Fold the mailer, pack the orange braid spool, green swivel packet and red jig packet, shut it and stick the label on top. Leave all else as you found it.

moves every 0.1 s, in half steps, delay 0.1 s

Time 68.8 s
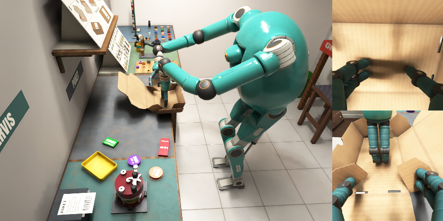C539 R493694549508558419401496488108t500434645i512559647m488559647e556651629 L501704524500600500509500400063t500541645i512461646m488461646e546645463

R512502459
R508502474
hold
hold
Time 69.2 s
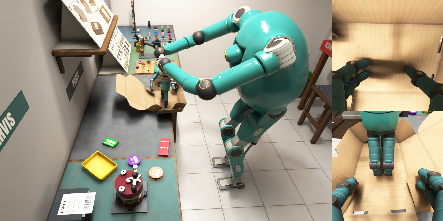C539 R496694541508557418401496488109t500435645i512562647m488561647e556652627 L501704524500600500509501400063t500541645i512461646m488461646e546645463

hold
R497502523t500499500m500501500
R494502546i500501500m500503500
R492502556t500498500i500503500m500504500
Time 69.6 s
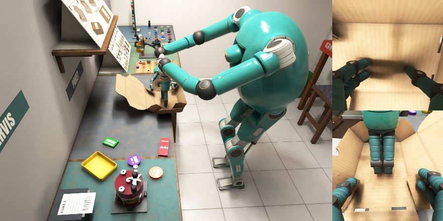C539 R496694544508557418401496488110t500435646i512562647m488561647e557652628 L501704524500600501509501400063t500541645i512461646m488461646e546645463

R492502556t500498500i500503500m500504500
R491500554t500498500m500503500
R491500554i500501500
R491500554
